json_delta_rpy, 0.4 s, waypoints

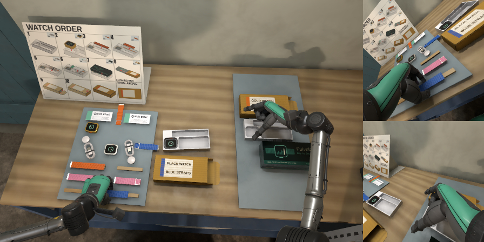R 613 -348 113, -13 63 -77, 98 20 -1, 66, tips 15 -8 124, 15 101 125, 7 43 75, -10 40 66, -22 39 60. L 372 113 24, 2 -1 -100, -100 -1 -2, 12, tips 15 -26 124, 15 -64 125, 6 -44 74, -10 -40 66, -21 -39 60. Base. Camera 186 -154 907, 47 4 -88, 6 -100 -2

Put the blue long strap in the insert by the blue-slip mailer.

{"right": {"position": {"x": 1.3, "y": 0.3, "z": -0.7}, "rotation": {"roll": -0.7, "pitch": 0.1, "yaw": 0.2}, "thumb": {"thumb_x": 0.0, "thumb_y": 0.0, "thumb_z": 0.2}, "index": {"index_x": 0.0, "index_y": 0.2, "index_z": 0.1}, "middle": {"middle_x": 0.0, "middle_y": -0.1, "middle_z": 0.0}, "ring": {"ring_x": 0.0, "ring_y": 0.0, "ring_z": 0.1}, "little": {"little_x": 0.3, "little_y": 0.1, "little_z": -0.5}}, "left": {"position": {"x": 0.9, "y": 0.8, "z": -4.0}, "rotation": {"roll": 0.3, "pitch": -0.1, "yaw": -0.6}, "grip": 0.00, "thumb": {"thumb_x": 0.9, "thumb_y": -3.0, "thumb_z": -0.2}, "index": {"index_x": 1.1, "index_y": 5.5, "index_z": -0.7}, "middle": {"middle_x": -0.1, "middle_y": 0.1, "middle_z": -0.2}, "little": {"little_x": 0.2, "little_y": 0.0, "little_z": -0.6}}, "base": {"forward": 0.1, "left": 0.2, "turn_left": -0.1}}
